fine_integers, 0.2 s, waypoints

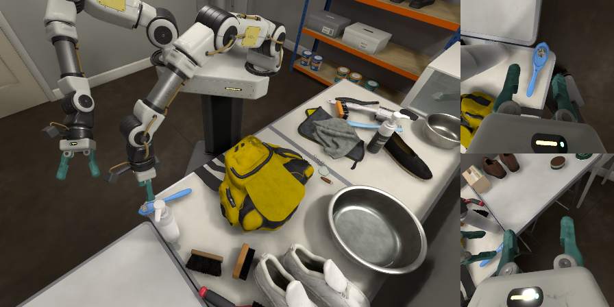R 568 -275 177, 82 22 -53, 26 -97 0, 72. L 548 -112 110, 24 -3 -97, -73 -66 -16, 53. Camera 879 167 703, -65 -8 -76, -14 99 2
56818,-27477,17716,-26209,-3472,-14468,7153,54751,-11237,10959,-27762,12546,-3562,5309

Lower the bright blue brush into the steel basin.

56808,-27465,17707,-26224,-3470,-14467,7200,54703,-11235,9851,-27581,12702,-3547,5309
